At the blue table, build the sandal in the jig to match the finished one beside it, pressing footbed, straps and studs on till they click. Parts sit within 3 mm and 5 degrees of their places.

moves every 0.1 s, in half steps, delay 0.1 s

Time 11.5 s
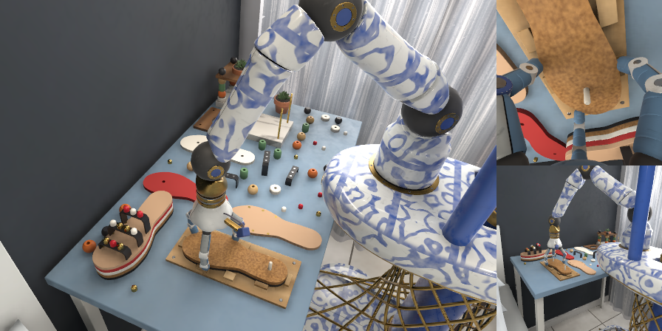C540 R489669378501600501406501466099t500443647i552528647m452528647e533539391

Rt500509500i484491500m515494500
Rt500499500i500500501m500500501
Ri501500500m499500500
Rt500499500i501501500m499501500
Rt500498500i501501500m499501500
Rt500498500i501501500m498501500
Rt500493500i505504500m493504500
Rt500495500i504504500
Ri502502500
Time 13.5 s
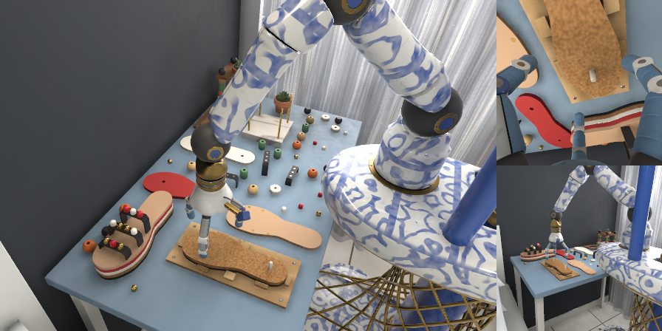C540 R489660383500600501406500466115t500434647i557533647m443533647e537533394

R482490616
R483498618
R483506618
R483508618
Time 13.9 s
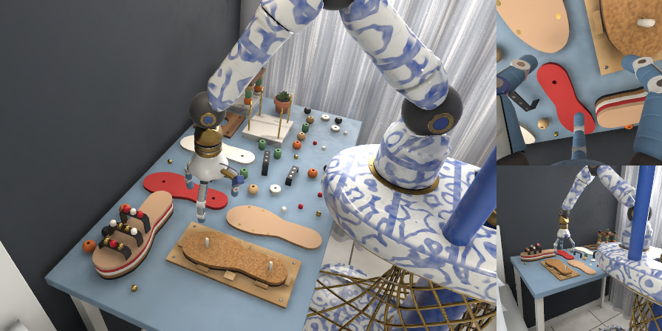C540 R485658406500600500406501466115t500434647i557533647m443533647e537532407

R483508618
R483508618
R483508618
R485510619
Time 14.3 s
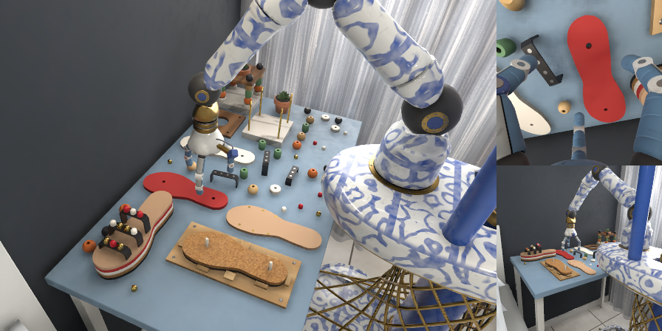C540 R482660430501600500406501466115t500434647i557533647m443533647e535535421

R485508617
R485508617
R483508618
R482510616
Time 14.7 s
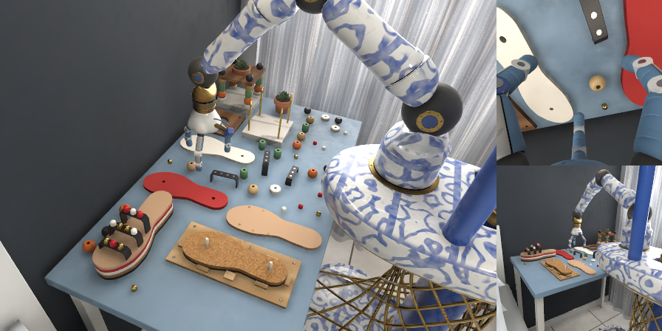C540 R478662455501600500406501466115t500434647i557533647m443533647e535542435

R485508611
R487508599
R490506575
R493504549
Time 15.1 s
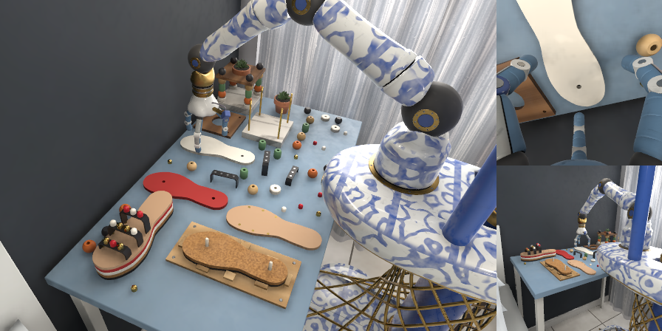C540 R475663475501600500406500466115t500434647i557533647m443533647e534552447

R497500522
hold
R500500500
hold
R500502500
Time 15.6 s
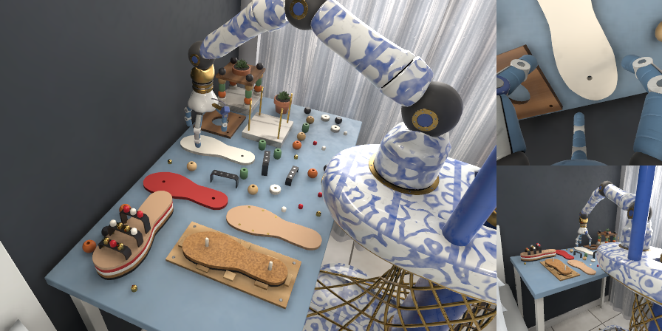C540 R474664481500600500406500466115t500434647i557533647m443533647e534555450

R497510497
R494520494
R494532494
R494538496
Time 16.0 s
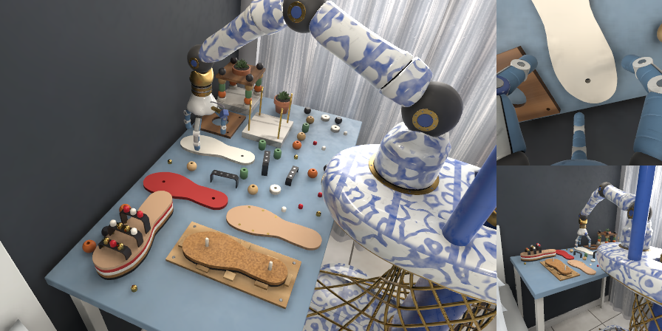C540 R474667480500600500406500466115t500434647i557533647m443533647e533557450

R497536497
R497528497
R499514498
R500504500
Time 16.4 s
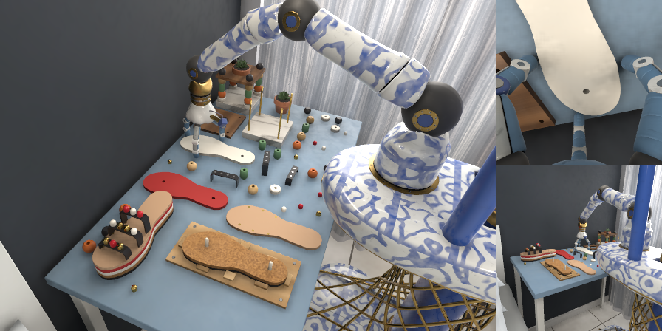C540 R473673480500600500406500466115t500434647i557532646m443533647e531562450

Rt500505499i495498500m504498499
Rt500511499i490495500m508495499
Rt500511500i489494501m510494500
Rt500508500i488493500m511494500
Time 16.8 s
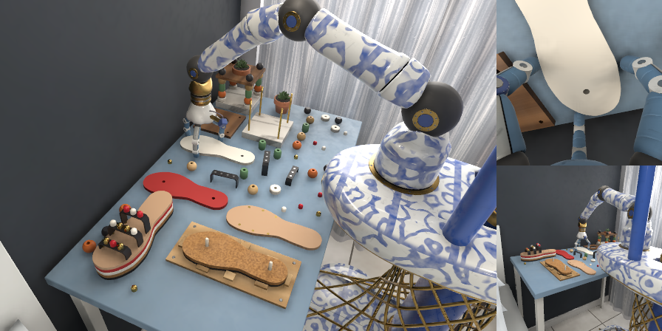C540 R473673480500600500406500466105t500441646i554531646m448530646e532562450

Rt500495501i497498501m502499501
Rt500503501i487493501m512494500
Rt500513500i476487499m522488498
Rt500521498i468482496m530483495
Ri468482496m528486495
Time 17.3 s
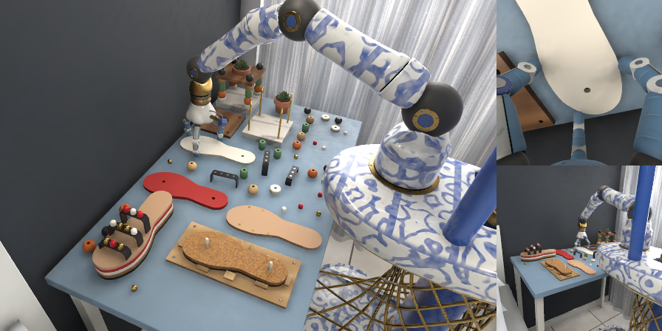C540 R473673480500600500406500466099t500442647i553530646m452526647e531562450

Ri467482496
Rt500517499i468483496m527488496
Rm527489496
hold
R502496499
R502482499
R502460489i467481496m528490496
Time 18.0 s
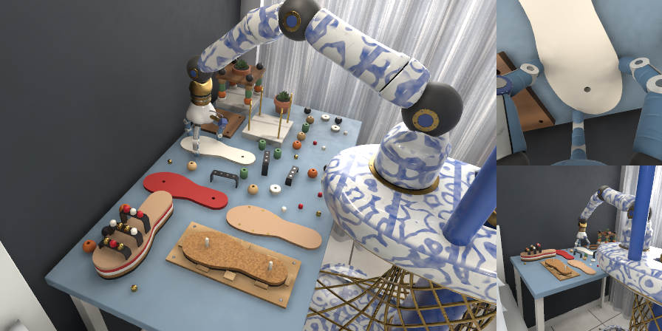C540 R473673480500600500406500466097t500444647i553530646m453525647e532562450

R505440466
R510440437
R514452411i468483496m528491495
R517468395
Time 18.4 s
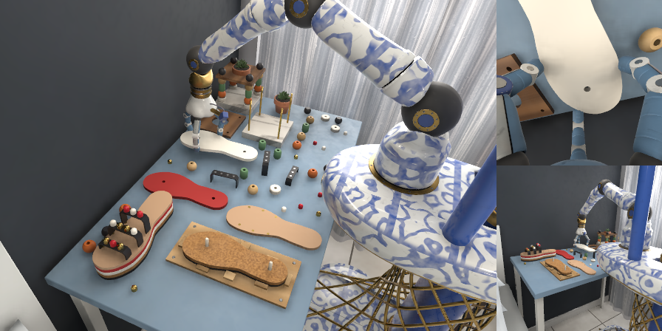C540 R474663473500600500406500466097t500444647i553529646m454525647e534552446

R519480388
R518488386
R518494384m528492495
R520496384
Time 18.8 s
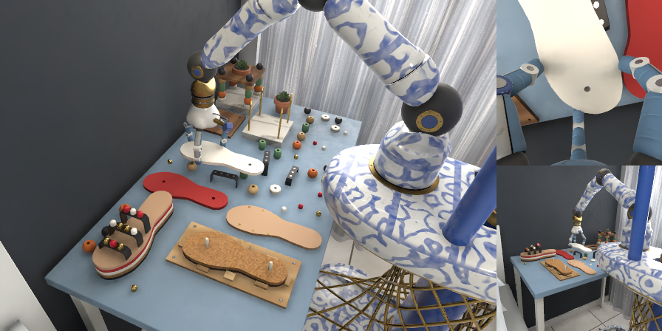C540 R478658451500600501406500466097t500444647i553529646m454525647e536540434

R520498385
R520498385498500501500
R518500386
R518498386
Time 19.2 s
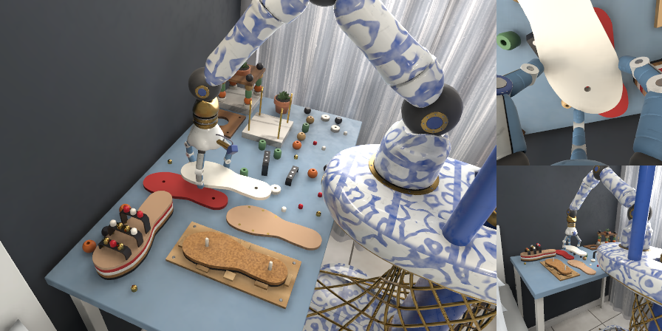C540 R481658430500600501406500466097t500444647i554529646m454525647e536534421

R518500384
R518498384
R520498384
R520498390
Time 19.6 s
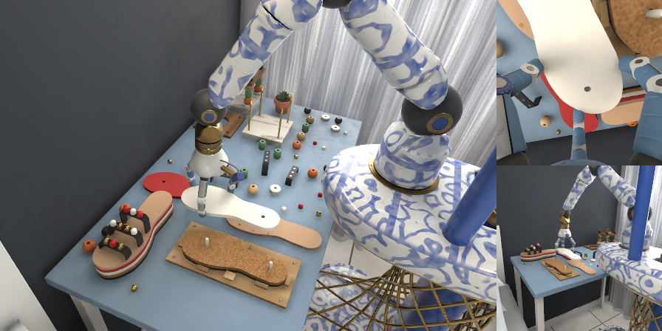C540 R486657403499600501406500466097t500444647i554529646m454526647e537531408

R519500394e507500439
R515498413e506502449
R511498439t501517499i468484496m528493495e505502465
R506498466e502502482
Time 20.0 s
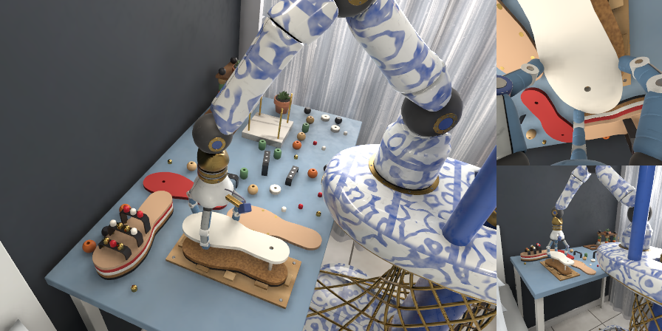C540 R489657382500600501406500466097t500444647i554529646m454526647e539531395

R502500487e500502494
R499500498497500499500e498500501
R501500502e499500503
Re501500502
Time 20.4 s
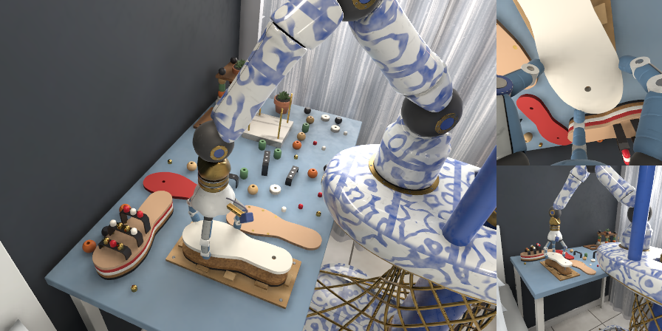C540 R490657377500600500406500466097t500444647i554529646m455526647e539531393

hold
R499504503
R496514506500504500500
R494522506
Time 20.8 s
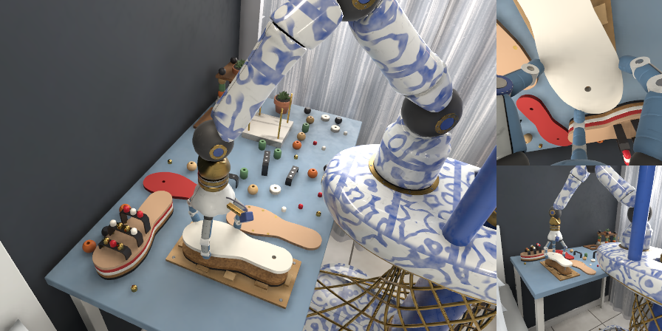C540 R490658378500600500406500466097t500444647i554529646m455526647e539531393

R495526504t501516499i467484496m527492496
R499528503
R500532500
R500526500
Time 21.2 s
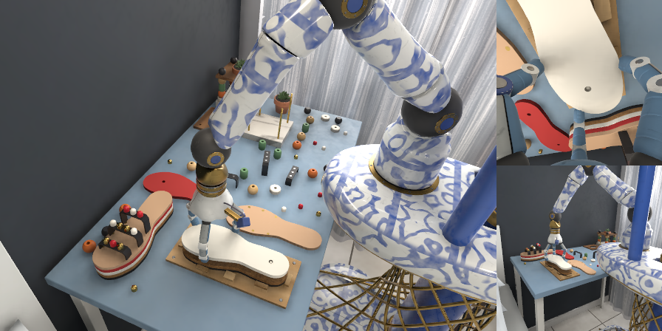C540 R489663378500600500405500468097t500444647i554529646m455526647e536535392

hold
R500502500500500500500t501515499i467485496m526492496
hold
hold
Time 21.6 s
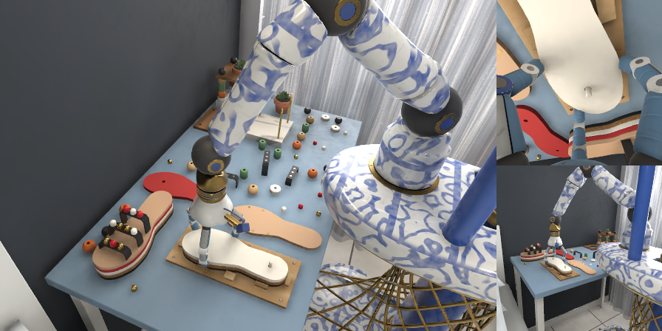C540 R489666378500600500405500468097t500444647i554529646m454526647e534537392

Rt501508500i483492500m513496499
Rt500501500i500500501m500500501
Rt500499500i501500500m499500500
Rt500498500i501501500m499501500
Rt500498500i501501500m499501500
Rt500497500i501501500m498502500
Rt500492500i505504500m491506500
Ri504504500
Ri501502500
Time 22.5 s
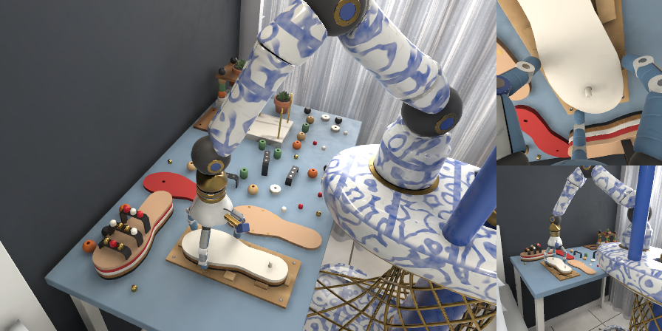C540 R489666378500600500405500468112t500436647i559533646m447531647e534537392

Rt500499499i498500500
Ri497499500
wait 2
R500486500t500501500i498499500m500499499
R501474502t500506501i492495501m506496501
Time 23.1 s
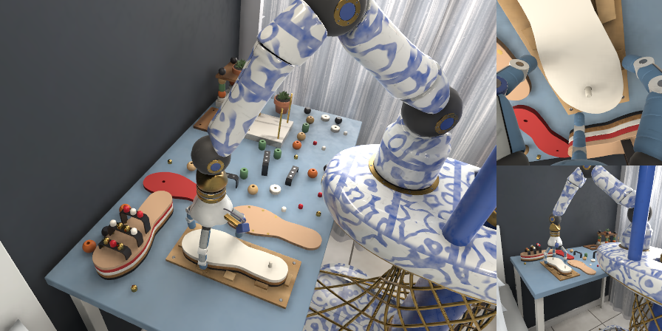C540 R489666378500600500405500468116t500434646i558533646m444533647e534537392

R496462508t500501500i498499500m500500499
R490460520m499501500
R472472543
R457488567t500499500
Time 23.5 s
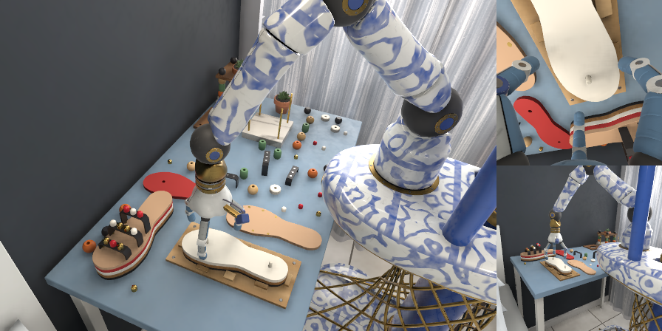C540 R488660380500600500405500468110t500436646i554531647m445532647e537533394

R448498583
R445500588
R444500589
R444500589503502501500
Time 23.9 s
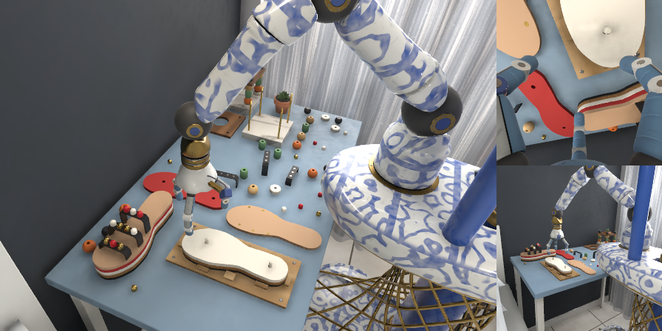C540 R478658396501600500405500468113t500435646i555532646m444532647e534536403

R444500591
R444498589
R444500591
R445502588
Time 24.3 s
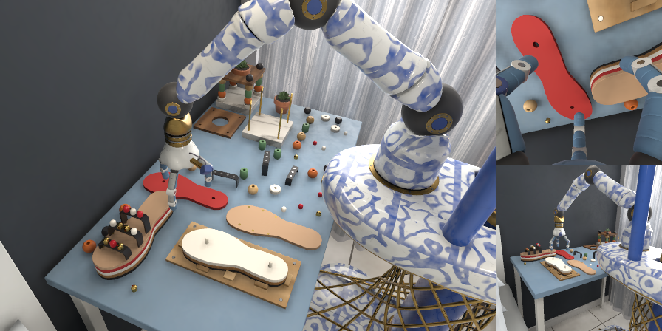C540 R467658414501600500405501468113t500435646i555532646m444532647e529543413

R450508578
R459516565
R474524541
R487526519
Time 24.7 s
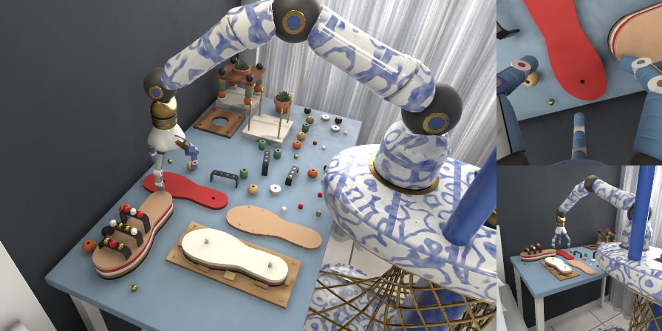C540 R456660430501600500405501468113t500435646i555532646m444532647e524553421

R497518503
hold
hold
hold
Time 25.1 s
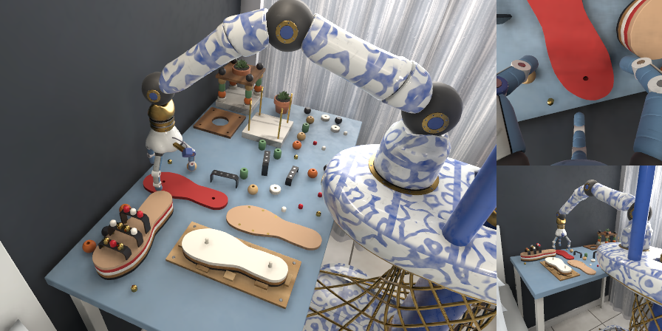C540 R455664433500600500405500468113t500435646i555532646m444532647e522557423

R500508500
R500520500
R503532501498502501500
R503540501
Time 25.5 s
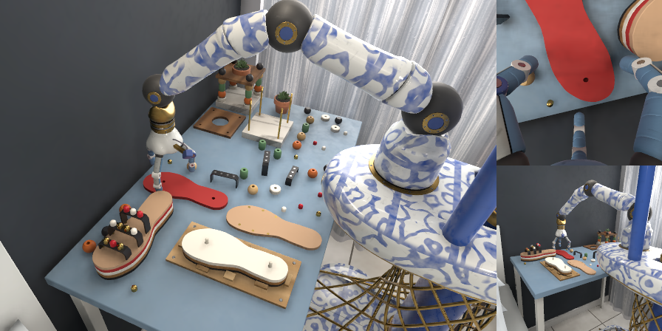C540 R455666433500600500405500468113t500435646i555532646m444532647e522558423

R502536499i501500500
R499528498
R502514499i502500500
Ri502500500
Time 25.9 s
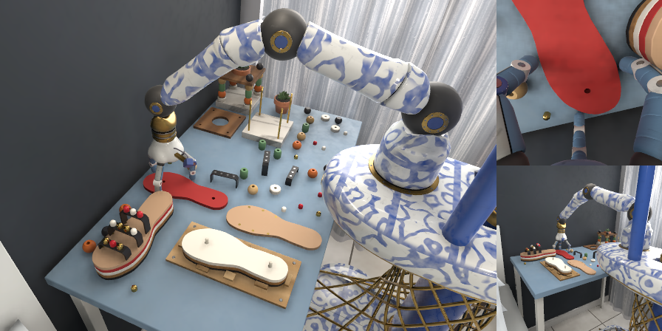C540 R455673433500600499405500469112t500435646i555532647m444532647e521562424

R500502500
Rt500503500i498498500m502499500
Rt500509500i492496500m507496500
Rt500512500i489494500m510494500
Ri489494500m510494500
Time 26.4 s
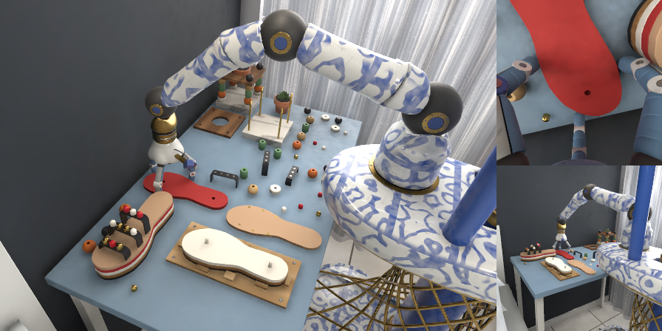C540 R455673433500600499405500469106t500439646i552530646m447531647e520563424

Rt500500501i495497501m504497501
Rt500509501i483490500m515492500
Rt500518499i472484497m526486497
Rt500522498i469482495m530485496
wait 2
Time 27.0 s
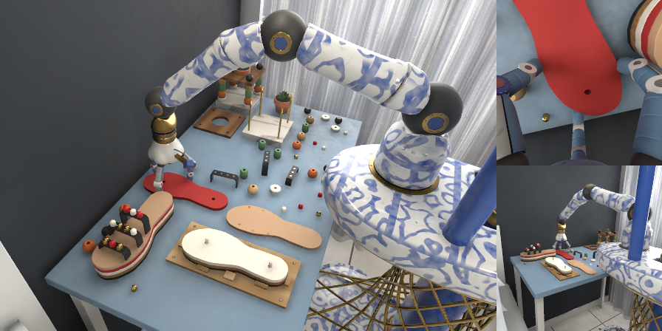C540 R455673433500600499405500469099t500443647i551529646m450527647e520563423

R502488499t500519499m528488497
R502472499
R503444497
R506428492
R514436478
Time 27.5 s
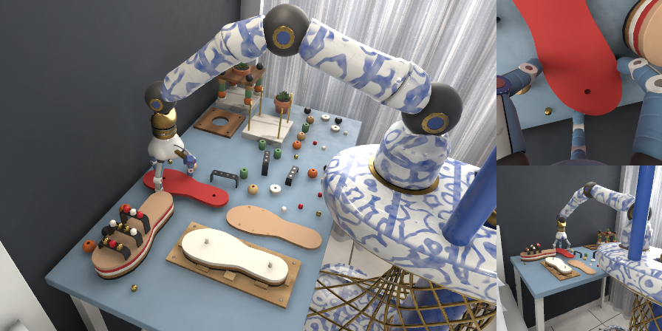C540 R455668432500600500405500469099t500442647i552529646m451527647e522558423

R527460461m528490497
R540480438
R550490417
R558494409
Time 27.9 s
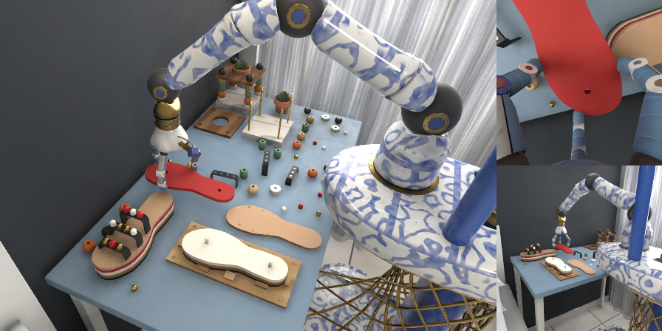C540 R459658427499600500405499469099t500443647i552529646m451527647e527547419

R561496405
R561498405
R561498405
R561498405m529490497
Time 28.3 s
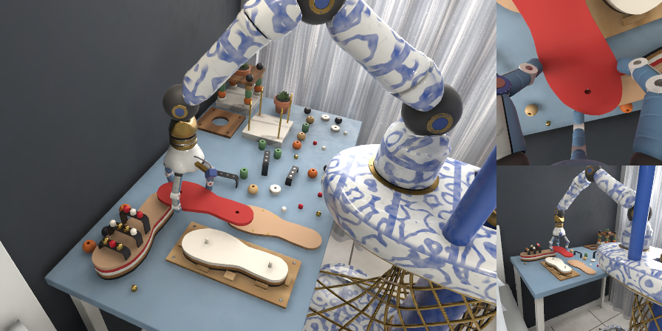C540 R472657405499600500405499469099t500443647i552529646m451527647e532538409

R561498405
R556498411499502498500
R551498419
R537500441
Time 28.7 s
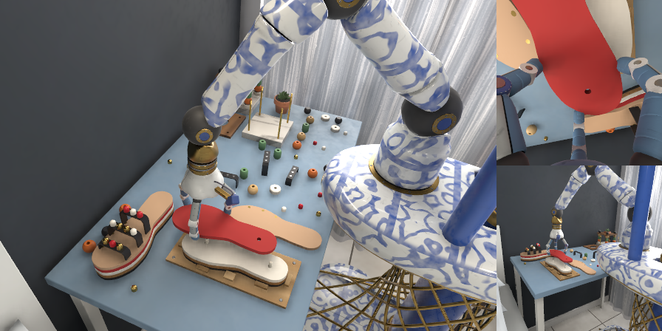C540 R485657386499600500405500470099t500443647i552529646m451528647e537532398

R525500462i469483496m529491496
R511500483
R504498494
hold
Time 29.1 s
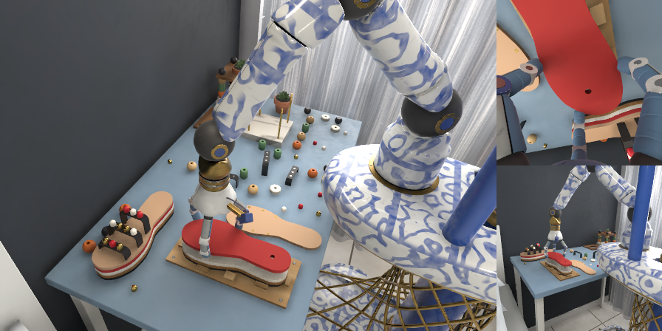C540 R491657377500600500405500470099t500443647i552529646m452528647e540531393

hold
R496510501
R494518502497502499500
R496522501
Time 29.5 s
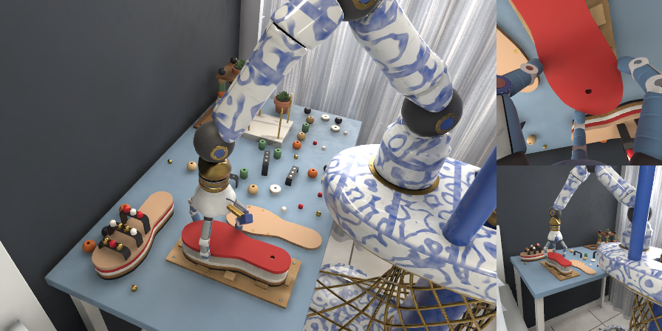C540 R490658377500600500405500470099t500443647i553529646m452529647e539531393

R500520500
R502520499
R499522498
R499516498501500502500
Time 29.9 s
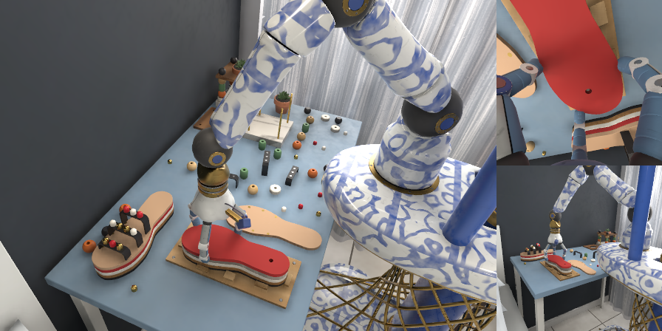C540 R490662377501600499404501471099t500443647i553529646m452529647e537534393

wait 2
Rt501518499i467484496m527491496
hold
R499502498
hold
R499502498502498506500
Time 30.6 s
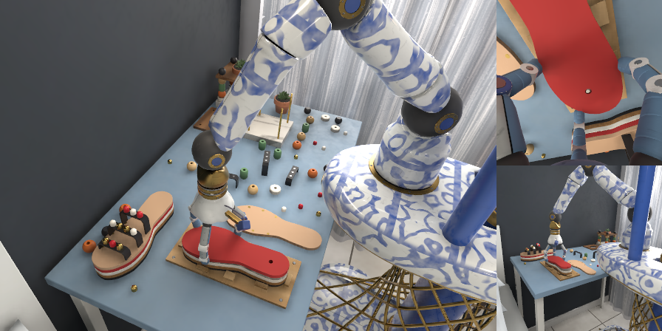C540 R490663377501600499404501471099t500443647i553529646m452528647e536535393

R501502497503498509500t501517499
R501502497504500511500
R501504497504500511500t501517499m527493497
R499506498
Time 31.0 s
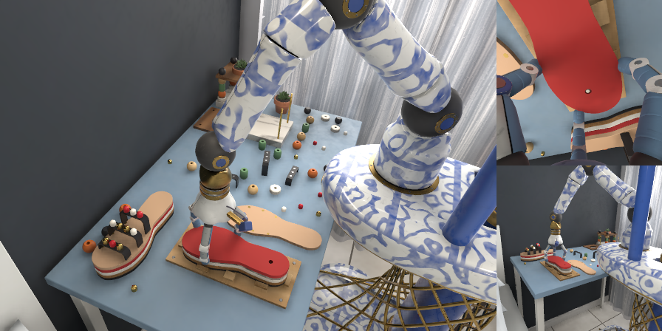C540 R490663377498600500404498470099t500444647i552529646m452527647e537534392

R499508498502500506500
hold
hold
R499504498t501516499i468482495m527495496
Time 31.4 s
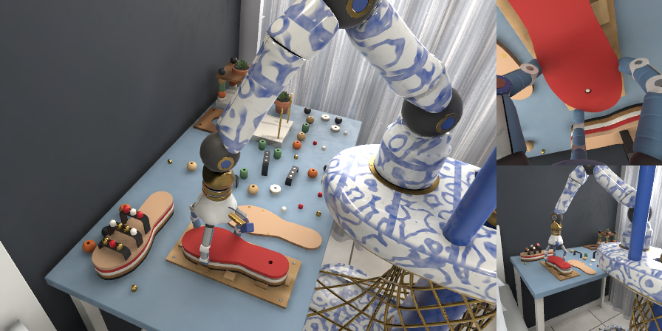C540 R490663377495600500405495470098t500444647i552530646m452527647e537534391

R499502498501498504500
R499502498502496506500
R501504497502498506500t501516499i469482496m525496497
R502506499504500505500t501517499m522496498
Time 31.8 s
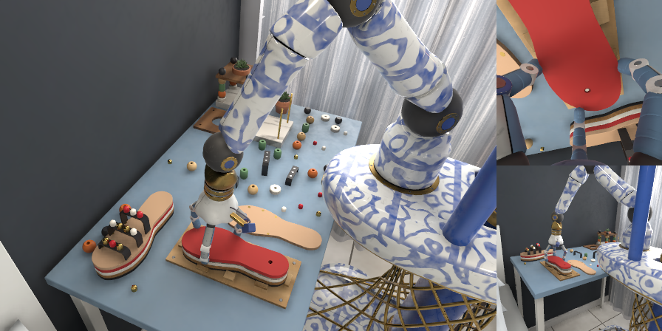C540 R490663377492600501405493469096t500444647i551530646m455526647e538533390

R502506499504500505500t501517499i469481495
R499508498t501516499i470481496
R499510498501500502500t501516499i470480496m521496497
Rt501516499
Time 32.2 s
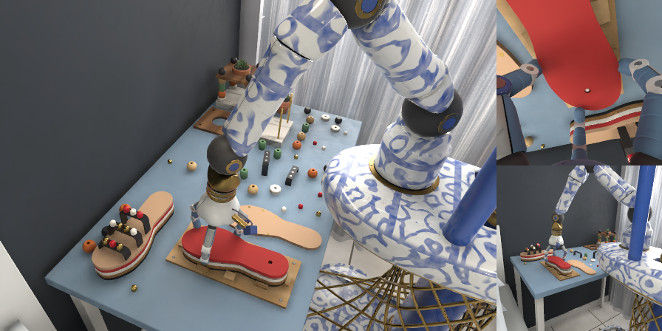C540 R490663377490599502405491469096t500444647i551530646m455527647e539532388

Rt501516499m521497497
Rt501516499i470479496
Rt501516499
Rt501512500i478484499m516498499
Rt500504500i492495501m505499500
Rt500499500i501500500m499500500
Rt500499500i501500500m499501500
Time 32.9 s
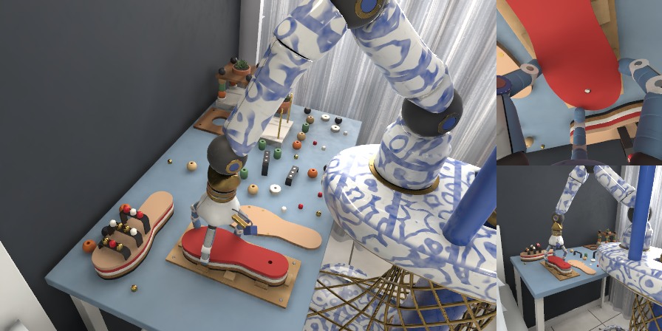C540 R490663377490599502405491469097t500444647i552531646m455527647e539533388

Rt500498500i501501500m498502500
Rt500498500i502501500m497502500
Rt500495500i505502500m493505500
Rt500493500i505502500m489507500
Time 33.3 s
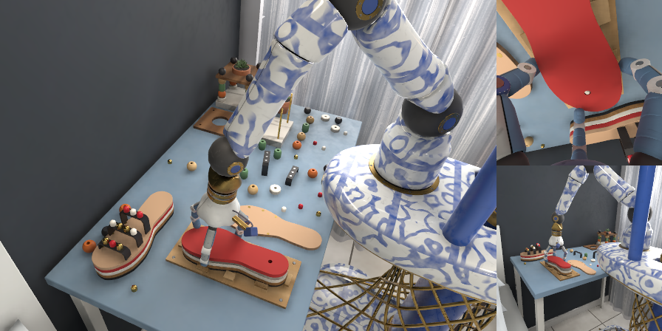C540 R490664377489599503405491469101t500441646i553532646m453527647e539533387

Rt500494500i503501500m488507500
Rt500498500i499499500m492505499
Rm499500500
Rt500501500m502498500
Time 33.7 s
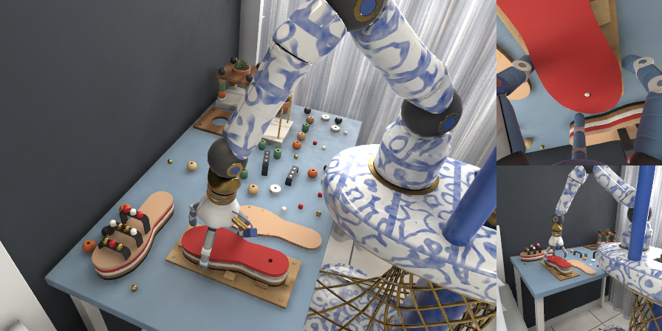C540 R490664377489599503405491469117t500434647i557533646m442534646e539533387

hold
Rm502499500
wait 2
R501498502499500496500
R499496503497500491500
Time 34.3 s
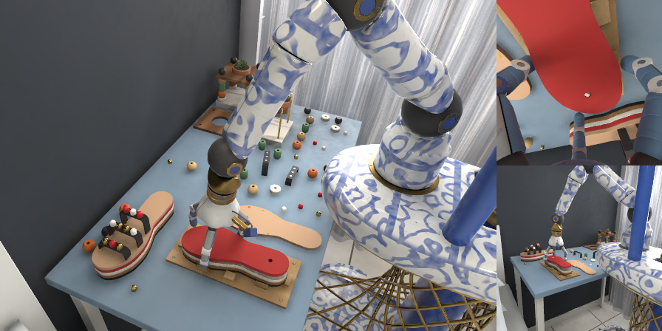C540 R490664377490599502405491469114t500435646i556532646m444533646e539533388

R497494503497500484500
R499492503495500479500
R498492501494502481500
R498492501495502487500
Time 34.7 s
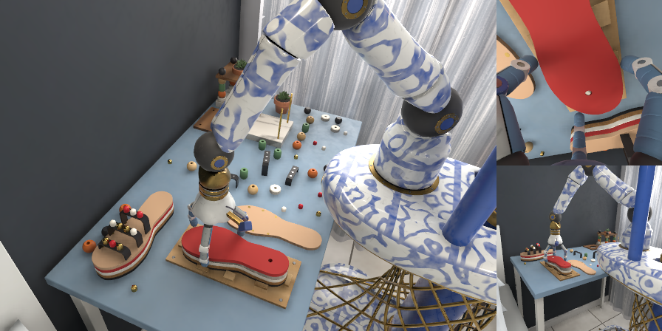C540 R490663377500600500405500469114t500435646i556532646m444533646e536535392

R500496500497500492500
hold
hold
Rt500502500i497498500m503498500
